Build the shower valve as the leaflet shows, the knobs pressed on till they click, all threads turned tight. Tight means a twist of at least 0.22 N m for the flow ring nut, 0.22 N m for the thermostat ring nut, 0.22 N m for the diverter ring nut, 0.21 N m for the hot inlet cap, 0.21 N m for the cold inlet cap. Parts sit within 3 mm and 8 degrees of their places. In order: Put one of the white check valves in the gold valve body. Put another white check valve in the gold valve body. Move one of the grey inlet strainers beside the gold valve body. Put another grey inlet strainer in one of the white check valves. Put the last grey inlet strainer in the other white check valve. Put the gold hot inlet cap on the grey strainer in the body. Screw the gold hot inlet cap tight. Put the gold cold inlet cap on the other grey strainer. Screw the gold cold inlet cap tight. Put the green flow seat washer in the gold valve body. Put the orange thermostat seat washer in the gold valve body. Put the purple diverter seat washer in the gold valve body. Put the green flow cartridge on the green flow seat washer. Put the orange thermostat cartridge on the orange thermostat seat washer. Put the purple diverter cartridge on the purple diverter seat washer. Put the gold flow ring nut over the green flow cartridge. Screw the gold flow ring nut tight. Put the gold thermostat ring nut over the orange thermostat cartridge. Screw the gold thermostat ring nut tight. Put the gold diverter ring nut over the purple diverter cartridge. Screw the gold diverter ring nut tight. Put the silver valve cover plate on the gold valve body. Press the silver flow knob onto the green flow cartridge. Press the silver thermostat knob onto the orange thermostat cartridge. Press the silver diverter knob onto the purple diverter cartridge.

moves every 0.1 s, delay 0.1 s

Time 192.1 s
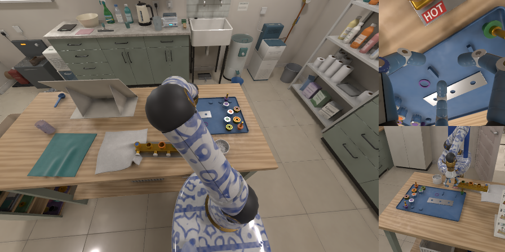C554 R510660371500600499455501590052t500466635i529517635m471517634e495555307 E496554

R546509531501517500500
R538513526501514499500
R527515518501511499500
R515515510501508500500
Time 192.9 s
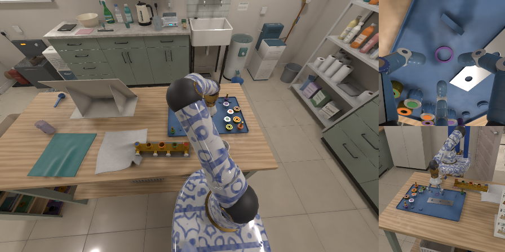C554 R531670385500600500484500599052t500466635i529517635m471517634e500565323 E496554

hold
hold
R500506500t500504497i498498498m503499498
R500512500i496498499m504498499
R499515500t500510496i488493495m512493495
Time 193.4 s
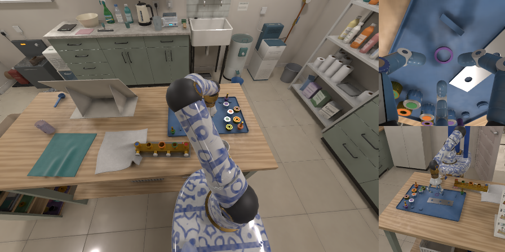C554 R531671385500600500484500599049t500468634i528516634m472516634e499566324 E496554

R499516500t500500501i498499499m502499499e496509506
R500513500t500498501i502501500m498501500
R500509500
R501507499
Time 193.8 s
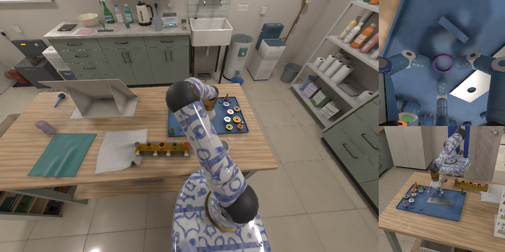C554 R531677385500600500484500599040t500470633i524514632m477514632e499569326 E496554

R501505499
R500502500
hold
hold
Rt500503500i496498500m504498500
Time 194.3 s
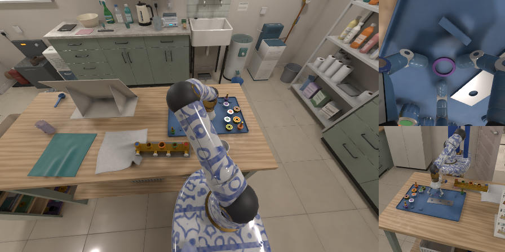C554 R531679386500600500484500599044t500469632i526515632m474515632e499569327 E496554

R500502500
Rt500503500
Rt500505501i496498501m503498501
Ri497498501m503498501
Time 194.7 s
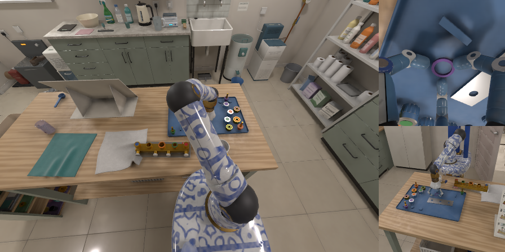C554 R531679386500600500484500599037t500472632i522513632m478513632e499570327 E496554

Ri497498501m503498501
Rt500503500i496498500m504498500
Rt500503500i496498500m501499500
Rt500499500i499499500
Rt500501499i497498498m504498498
R500501500i496497497m505497497
R500500500t500502499i496498498m504498498
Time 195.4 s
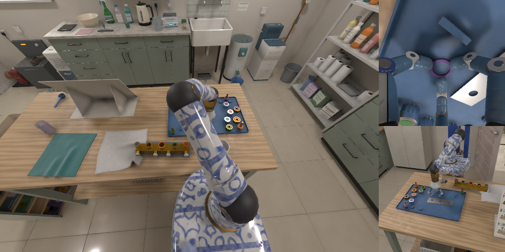C554 R531679386500600500484500599029t500476632i519511632m481511632e499569327 E496554

R500498500
R500495499
R499492499
R499488500500498500500t500503498i496498498m504498498
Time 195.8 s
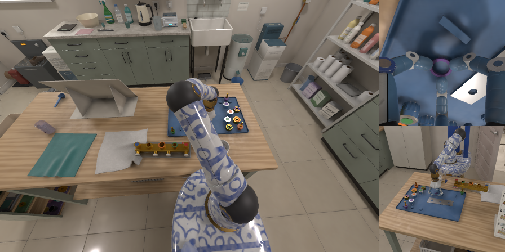C554 R531677385500600500484500599028t500476632i518510632m482511632e499568326 E496554

R496482498500495500500
R490475495500493500500
R479473488500491500500t500503499e493483476
R465474481500488500500e488481468
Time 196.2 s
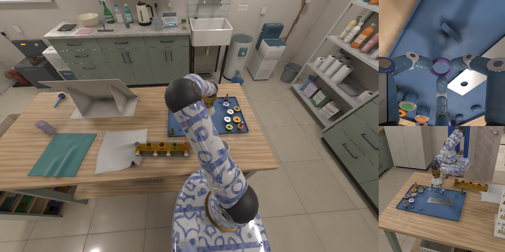C554 R527668384500600500475500597028t500476632i518511632m482511632e499564322 E496554

R455479475499485500500e487481464
R451485473499485500500
R450491473499485500500
R449494472499485500500
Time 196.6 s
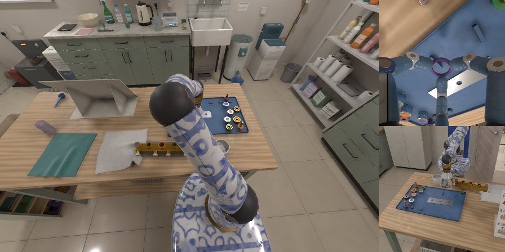C554 R504660371500600500452500588028t500477632i518511632m482511632e493554303 E496554

R449496472500486500500e489494471
R449497472500486500500e488497473
R449498472499485500500e491498476
R449498472499485500500e492500478
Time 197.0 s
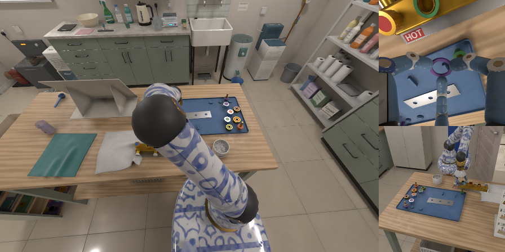C554 R484659361500600501436500577028t500477632i518511632m482511632e489552293 E496554

R449499472499485501500e491501480
R449500472499486501500
R454500475500487500500
R463500479500489500500
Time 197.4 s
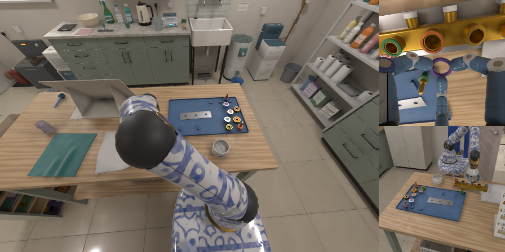C554 R462658348501600500420501561028t500477632i518511632m482511632e485553284 E496554

R472500484500492501500
R481500490500495501500
R490499494499497501500
R496499498
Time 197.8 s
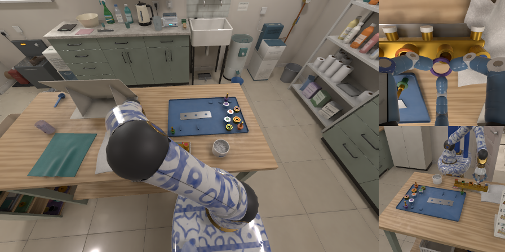C554 R450658342500600500414500551028t500477632i518511632m482511632e483554280 E496554

hold
hold
R500503500
R499507500
